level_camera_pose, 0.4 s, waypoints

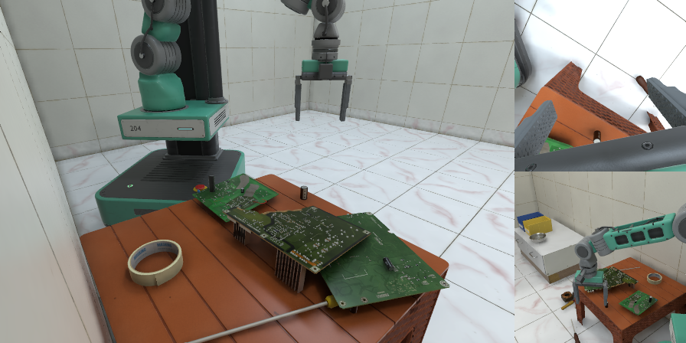R 171 164 737, 0 100 0, 99 0 -10, 110. Camera 686, -1 41 91, 100 2 0
R543541434500600500599500490110

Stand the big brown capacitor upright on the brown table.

R535549415500600500599500490057
